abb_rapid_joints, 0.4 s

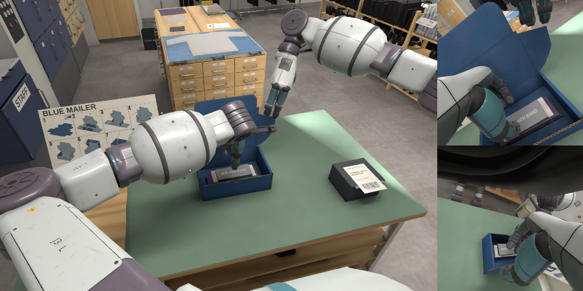R joints 104 24 -73 59 115 -102 -107, 803 -81 1057, 7 14 -99, -81 59 2, 40, tips 22 28 153, 30 88 155, 6 88 154. L joints 96 42 -86 111 41 -75 73, 731 87 936, 0 0 -100, -100 2 0, 43, tips 21 -26 153, 30 -89 154, 6 -90 155. Torso joints 483. Base. Camera 89 253 1535, 76 -14 -64, -21 -98 -3
T_ROB_R: MoveAbsJ [103.8,23.7,-72.8,59.0,115.3,-101.8,-106.9], vmax, fine, tool0;
T_ROB_R: g_MoveTo 40.0;
T_ROB_R: Set_thumb [21.6,27.9,153.2];
T_ROB_R: Set_index [29.8,88.1,154.6];
T_ROB_R: Set_middle [5.5,88.4,154.2];
T_ROB_L: MoveAbsJ [96.2,42.3,-85.9,111.0,41.0,-74.9,72.7], vmax, fine, tool0;
T_ROB_L: g_MoveTo 42.8;
T_ROB_L: Set_thumb [21.2,-25.9,153.0];
T_ROB_L: Set_index [29.6,-88.7,154.3];
T_ROB_L: Set_middle [5.6,-89.5,154.5];
Set_torso [482.6];
Set_base [0.0,0.0,0.0];

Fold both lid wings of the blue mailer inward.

T_ROB_R: MoveAbsJ [105.1,20.3,-73.0,53.8,113.8,-104.8,-113.3], vmax, fine, tool0;
T_ROB_R: g_MoveTo 39.7;
T_ROB_R: Set_thumb [21.8,28.1,153.2];
T_ROB_R: Set_index [30.0,87.3,154.7];
T_ROB_R: Set_middle [5.3,88.5,154.1];
T_ROB_L: MoveAbsJ [98.1,46.2,-85.0,111.5,47.3,-65.5,56.7], vmax, fine, tool0;
T_ROB_L: g_MoveTo 37.3;
T_ROB_L: Set_thumb [21.5,-30.6,152.8];
T_ROB_L: Set_index [29.6,-85.1,154.2];
T_ROB_L: Set_middle [5.7,-86.8,154.3];
